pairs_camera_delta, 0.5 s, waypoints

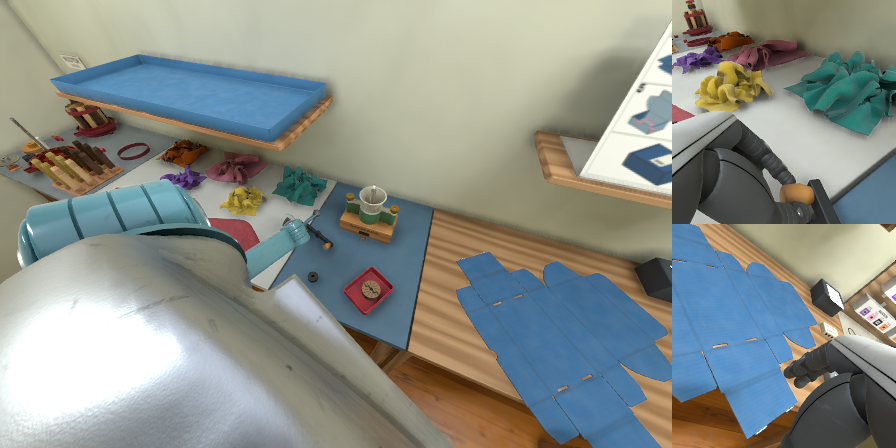R 531 444 335, 0 64 77, 73 -52 44, 96, tips 15 -12 123, 21 106 124, 4 106 125. L -133 9 858, 31 22 92, 80 46 -38, 7, tips 15 -31 124, 16 -62 125, 6 -44 66. Base. Head 47 50. Camera 697, 0 -64 -77

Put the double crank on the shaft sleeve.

R: position x=+0 y=+0 z=+0 | L: position x=+7 y=-11 z=+3 rotation rx=-10.3 ry=-5.8 rz=+4.9 grip=-7 thumb thumb_x=+2 thumb_y=-10 thumb_z=-3 index index_x=+1 index_y=+9 index_z=-3 middle middle_x=+0 middle_y=-1 middle_z=-4 | base forward=+0 left=+0 turn_left=+0.0 | head pan=-0.1 tilt=+0.0
